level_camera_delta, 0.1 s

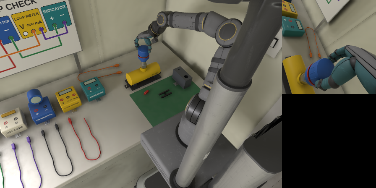R 14 658 848, 1 100 -1, -85 2 52, 53, tips 12 4 104, 18 70 105, 4 70 105. Base. Camera 882, 0 77 64, 100 0 0

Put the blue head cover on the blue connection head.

R501501501501573501485t501512500i500492500m500496500 B500500500
